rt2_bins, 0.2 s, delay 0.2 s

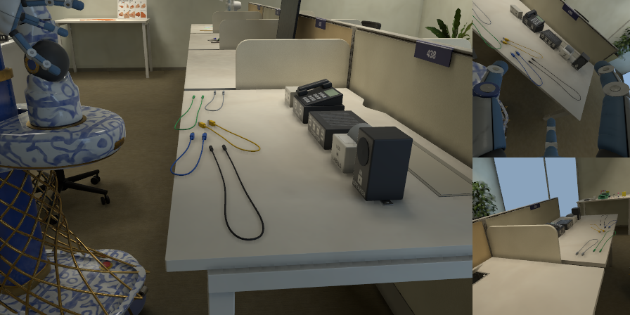R 244 -178 1104, 72 53 -44, 59 -81 -1, 142, tips 0 -82 147, 71 41 147, -71 41 147. Base. Camera 804 -1002 1195, -20 91 -37, 98 22 0

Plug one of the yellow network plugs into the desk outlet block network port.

0 128 128 128 128 128 128 0 128 128 128 128 128 128 128 128 128 132 135 131
